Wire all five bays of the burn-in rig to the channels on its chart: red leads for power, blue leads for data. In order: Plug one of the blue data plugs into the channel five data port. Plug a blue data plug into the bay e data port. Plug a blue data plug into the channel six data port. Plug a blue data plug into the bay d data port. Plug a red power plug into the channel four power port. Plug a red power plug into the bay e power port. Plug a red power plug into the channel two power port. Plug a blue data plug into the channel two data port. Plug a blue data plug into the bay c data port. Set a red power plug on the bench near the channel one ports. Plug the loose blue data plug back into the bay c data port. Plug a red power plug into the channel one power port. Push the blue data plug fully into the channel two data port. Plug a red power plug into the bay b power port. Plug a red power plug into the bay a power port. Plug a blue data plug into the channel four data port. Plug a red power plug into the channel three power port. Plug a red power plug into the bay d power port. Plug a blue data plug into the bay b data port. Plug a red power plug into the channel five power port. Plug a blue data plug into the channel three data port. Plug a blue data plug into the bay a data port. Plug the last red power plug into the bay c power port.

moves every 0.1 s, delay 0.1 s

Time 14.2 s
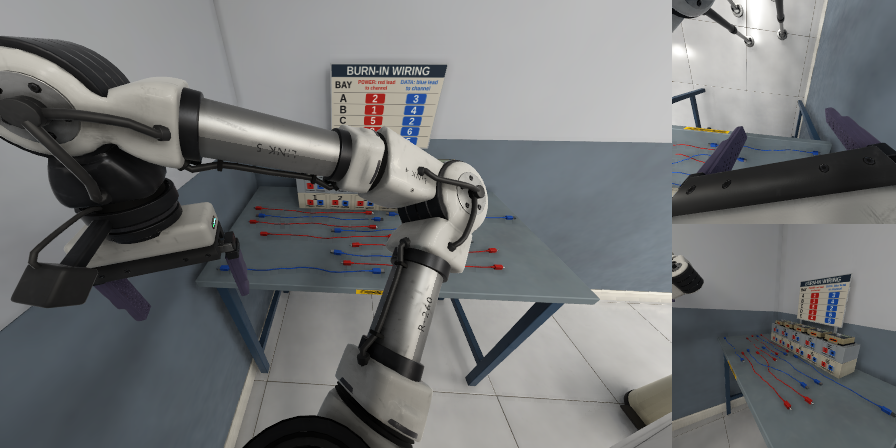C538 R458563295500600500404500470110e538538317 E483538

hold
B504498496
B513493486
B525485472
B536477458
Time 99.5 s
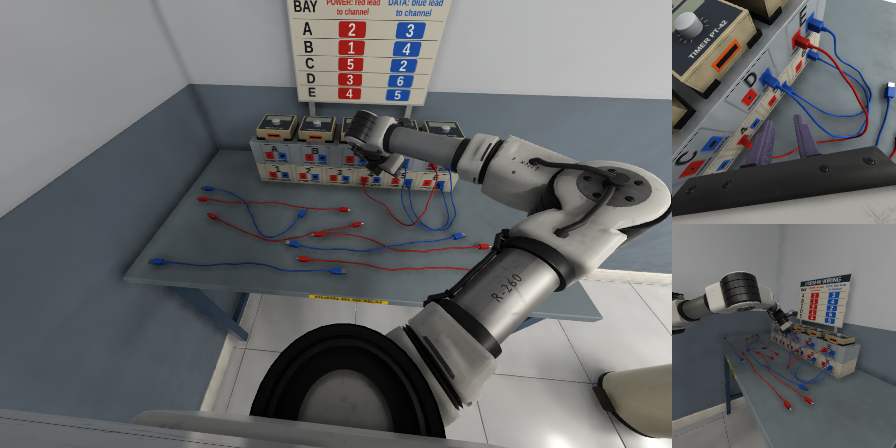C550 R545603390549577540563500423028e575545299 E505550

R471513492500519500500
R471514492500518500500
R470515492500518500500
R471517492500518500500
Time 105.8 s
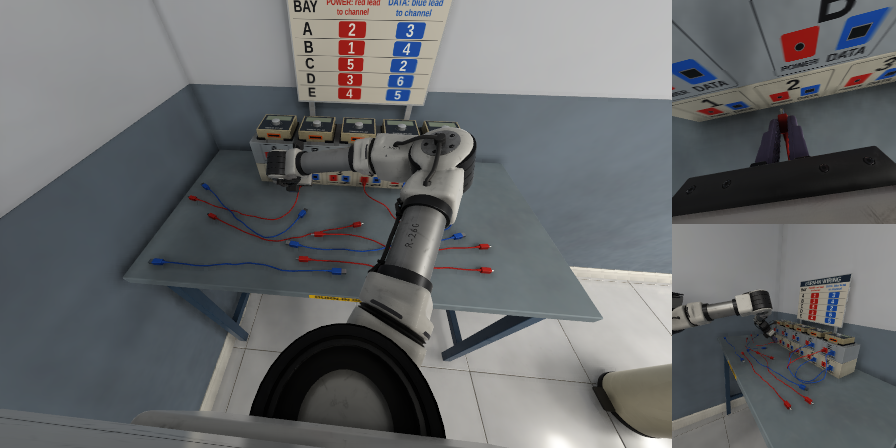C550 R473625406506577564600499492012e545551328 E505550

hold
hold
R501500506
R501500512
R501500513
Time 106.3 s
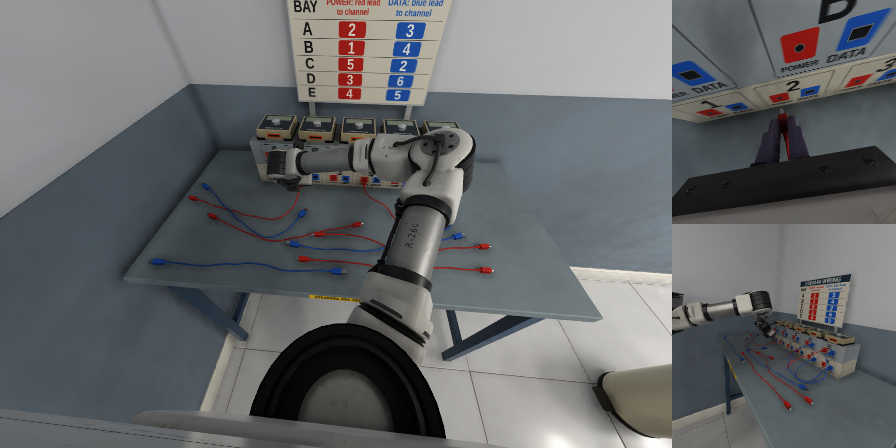C550 R473625407506577564600499492012e545551328 E505550

R501500511
R501500509
R501500509
R501500510
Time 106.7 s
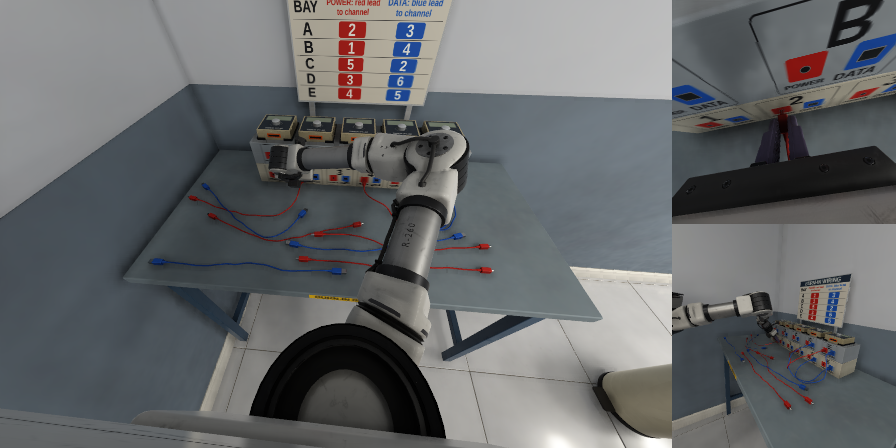C550 R474625411506577563600499492012e544553329 E505550

R501500510
R501500508
hold
hold
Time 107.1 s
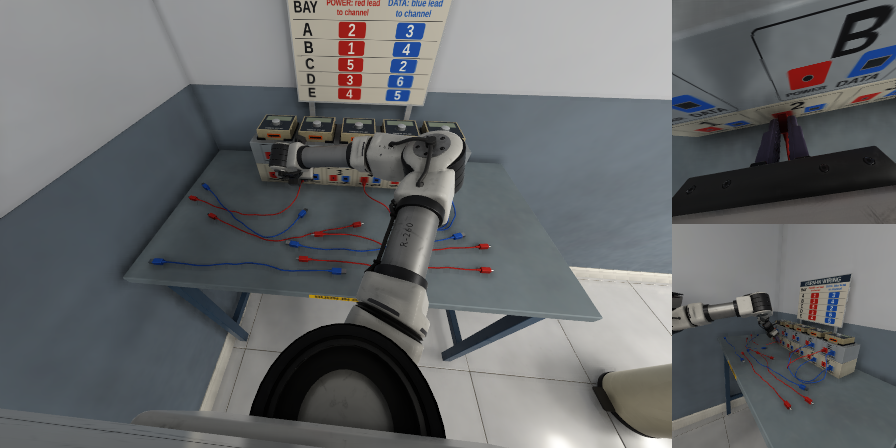C550 R474625413506578563600499491012e543553330 E505550

R501500503
R500500499
hold
R500500499
hold
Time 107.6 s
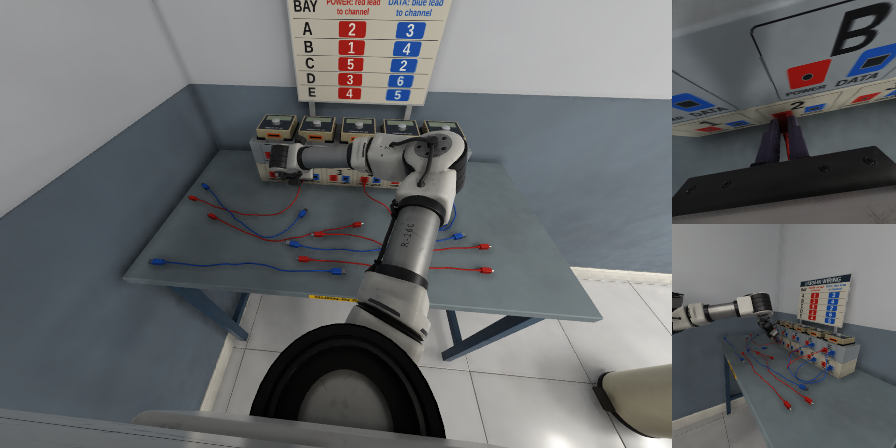C550 R474625412506577564600499492012e543553329 E505550

hold
R500500499500500500516
hold
hold
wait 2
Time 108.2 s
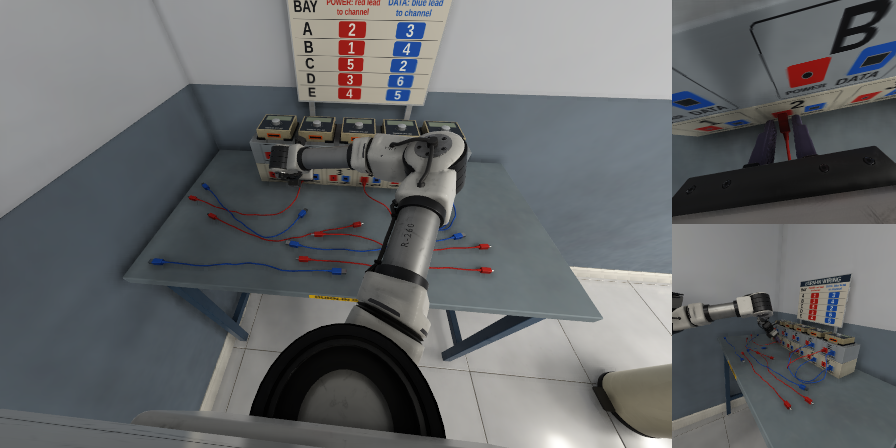C550 R474625412506577564600499492028e543553330 E505550

hold
R500495497e500493498
R500487492500501500500
R500479484500504500500
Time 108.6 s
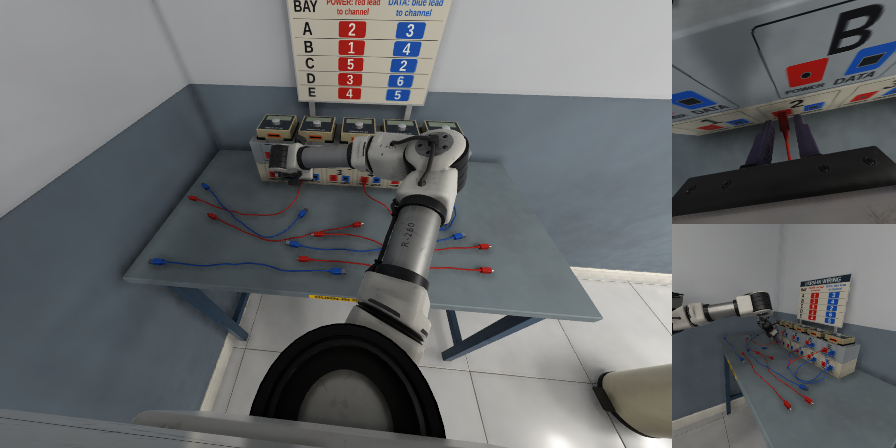C550 R474624411506577564600499491028e543552329 E505550

R501473474500508500500e506488493
R502475463500512500500e507494494
R504485453500516500500e505496496
R504499449500518500500e503509502
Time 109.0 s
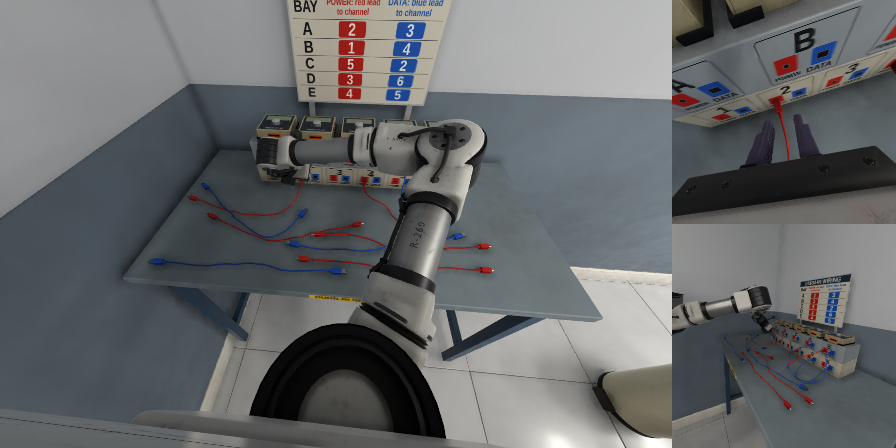C550 R475614399514577563598500479028e546547327 E505550

R505513449499518500500e499516506
R504525457499516500500
R503529469500512500500
R501526481500507500500
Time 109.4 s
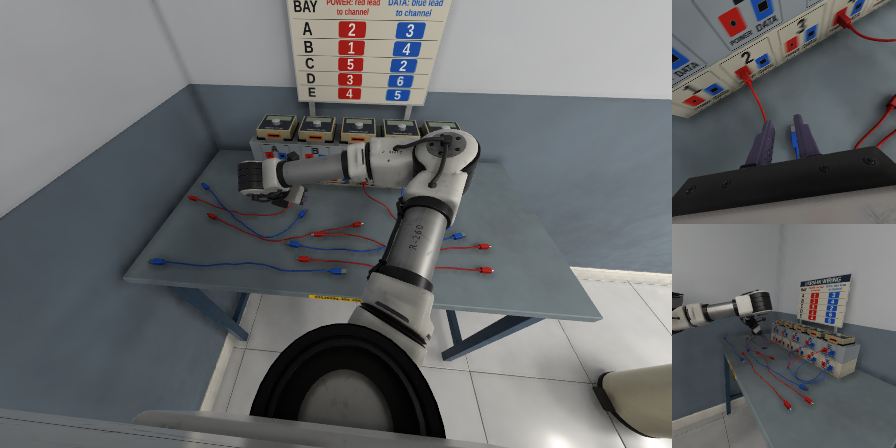C550 R476620380528577558590500457028e546551328 E505550

R501519491
R500511497499501500500
R500505499
hold
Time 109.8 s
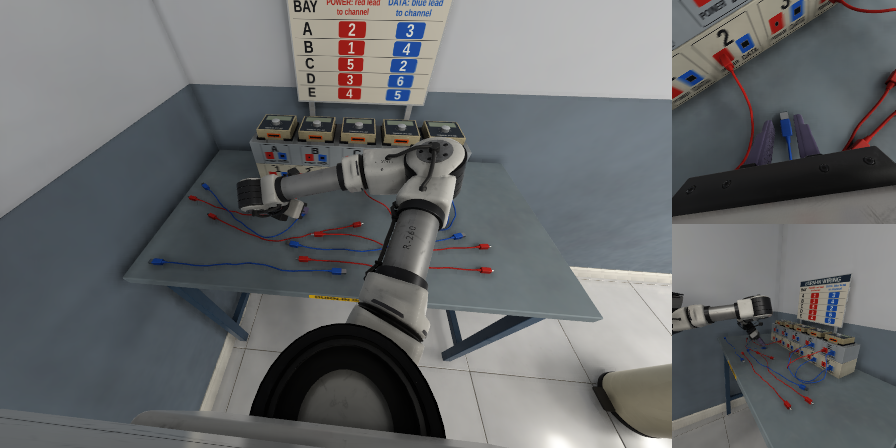C550 R477627376530577556588500453028e544556330 E505550

hold
hold
R499505499500501500500
R499511499
R499513499500501500500
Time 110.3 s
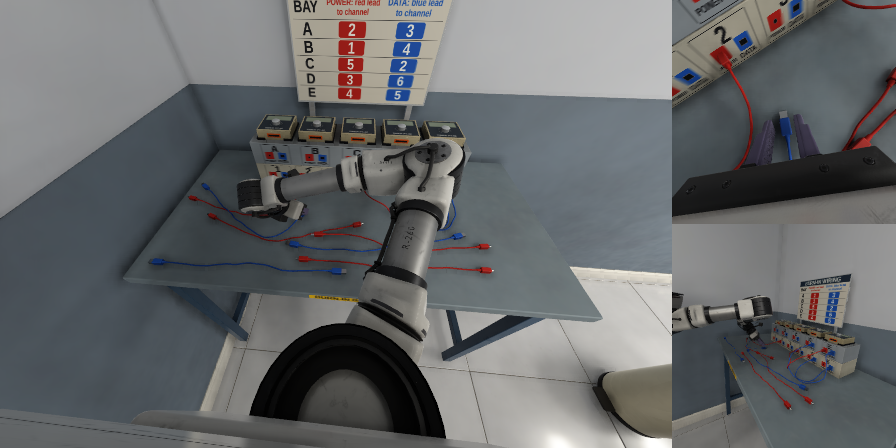C550 R476628376531577556588500452028e544556330 E505550

R500511499
R500507500
R500505500
hold
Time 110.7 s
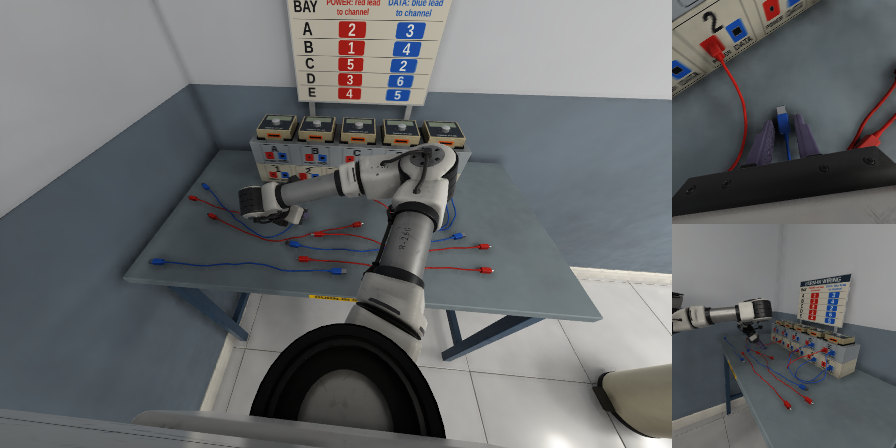C550 R476632376531577556587500451028e543559331 E505550

hold
R500502500500500500472
hold
hold
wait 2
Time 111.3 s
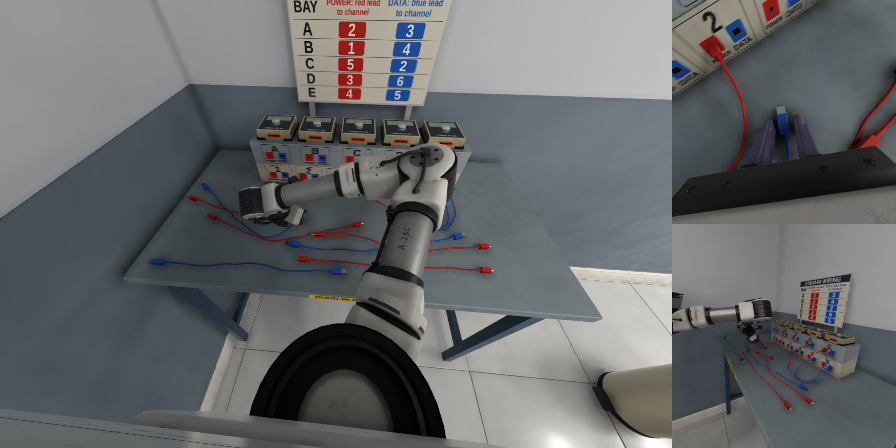C550 R476632376532577556587500451019e543559331 E505550

hold
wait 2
R500491501
R501481503500498500500
R504472511500494500500
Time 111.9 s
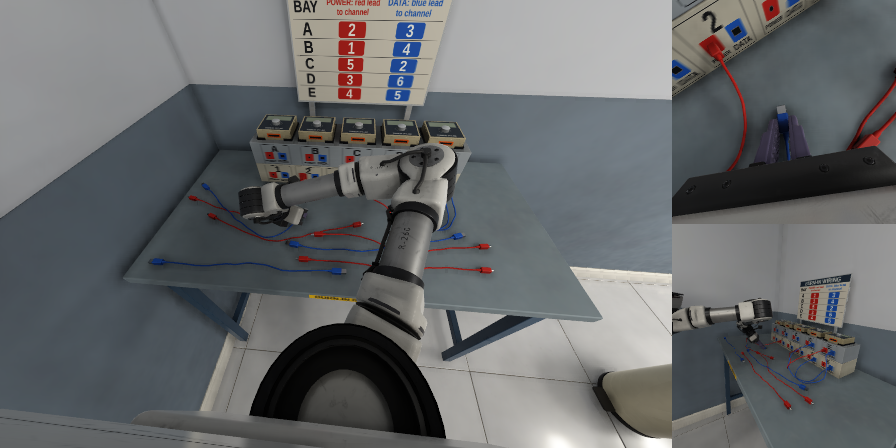C550 R476631376531577556587500451014e543559331 E505550

R506470521500490500500
R509476531500486500500
R511486537500483500500
R512495540500482500500
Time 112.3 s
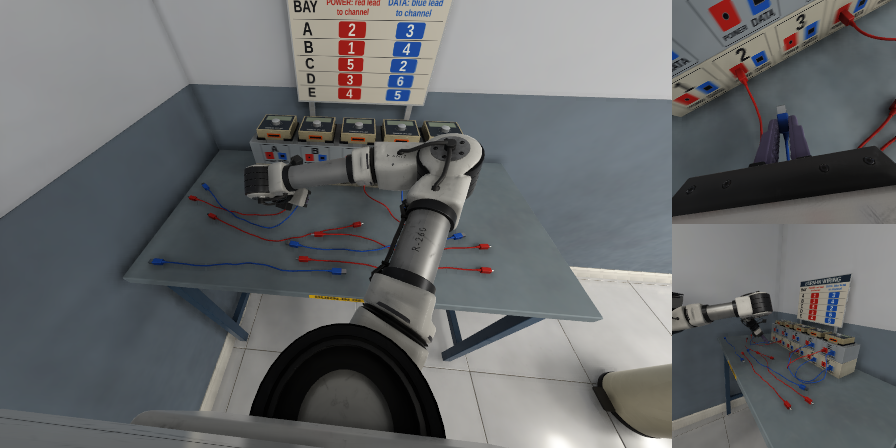C550 R479620384524577559593500463014e549552327 E505550

R512501539501483500500
R510509533501486500500
R507516526500490500500
R503515517500494500500e502509501
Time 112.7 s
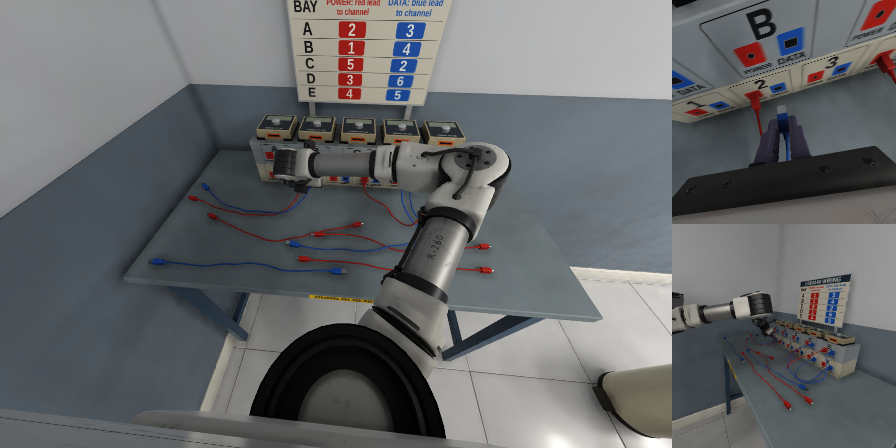C550 R483620399509577563599499486014e556554322 E505550

R501510509e500503501
R500505503
R500503501
hold
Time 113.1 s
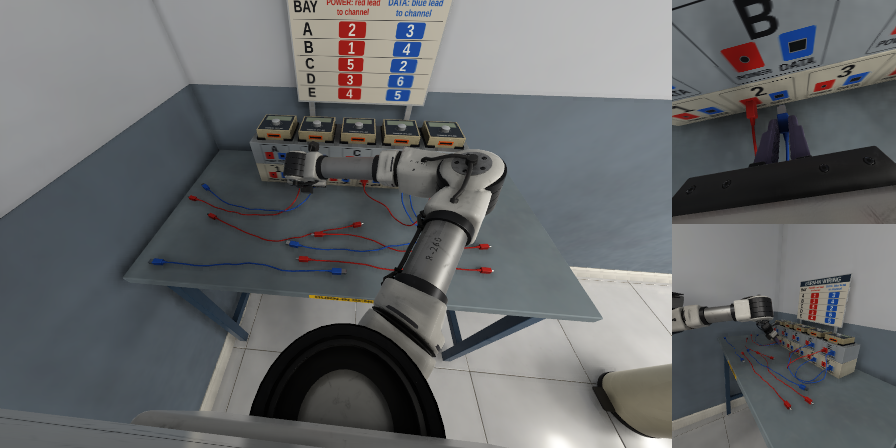C550 R484625404506577564600500491014e556557323 E505550

hold
hold
R500500506
R501501511
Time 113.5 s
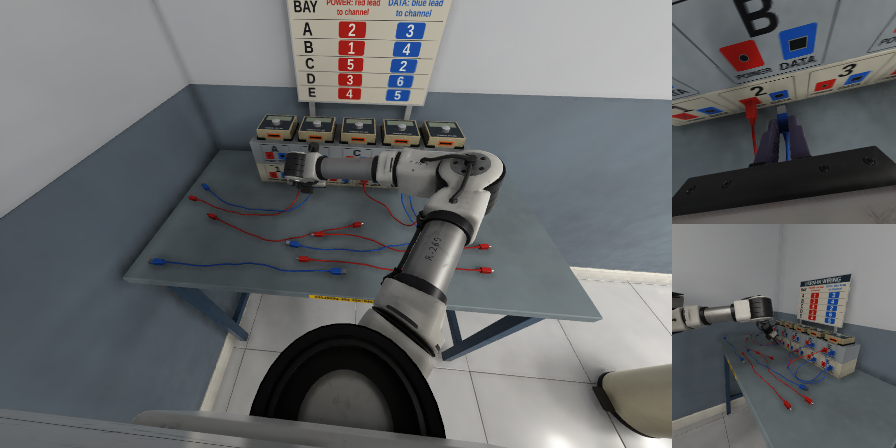C550 R484625404506577564600500491014e556557323 E505550

R501501512
R501500510
R500499509
R501500510
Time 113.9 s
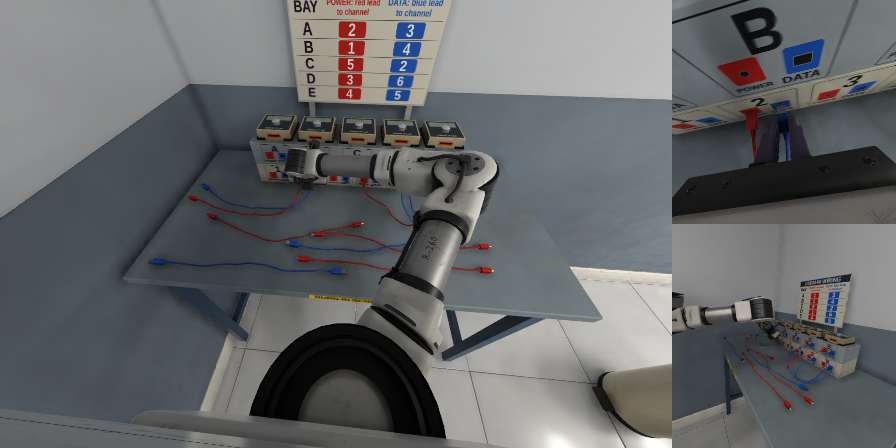C550 R484626408506577564600500491014e555558324 E505550

R501500511
R501501510
R501501509
hold
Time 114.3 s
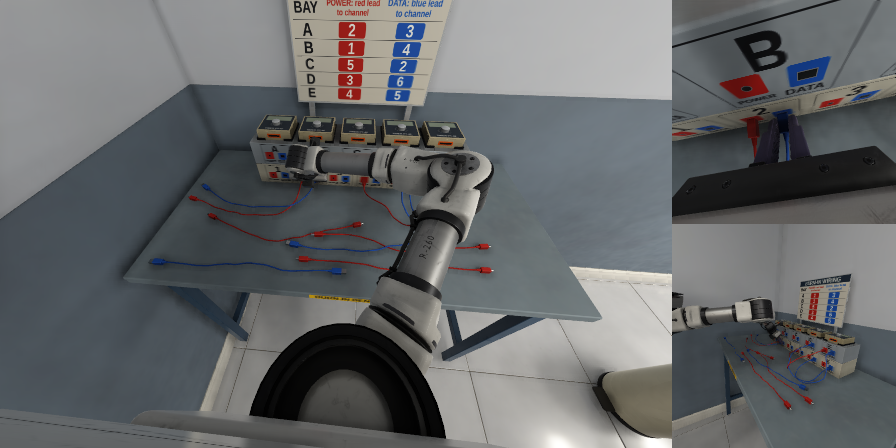C550 R485626412506577563600499491014e553559325 E505550

hold
R500501502
R500501499
hold
hold
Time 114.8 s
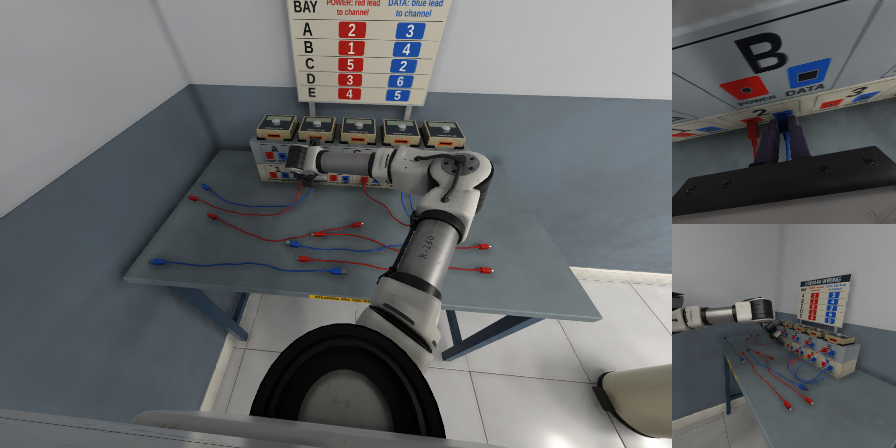C550 R485626411506577564600499491014e554559325 E505550

R500500498
hold
R500500497
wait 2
R500500500
R500500502
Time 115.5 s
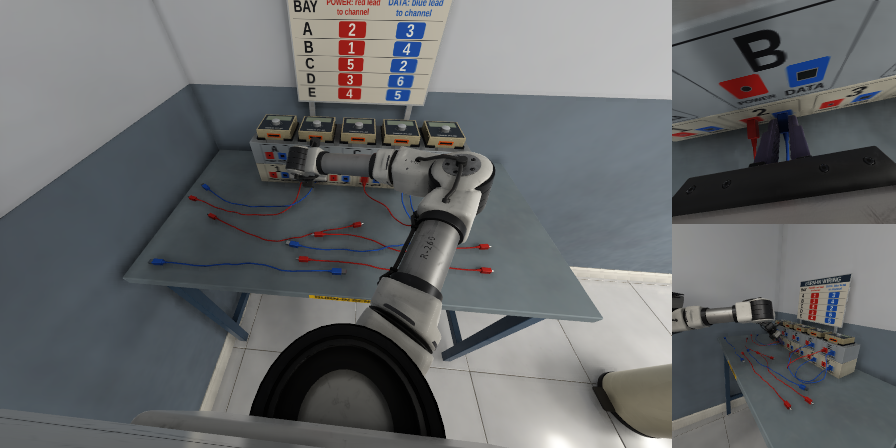C550 R485626411506576564600500491014e554559325 E505550

R500500504
R501501506
hold
hold
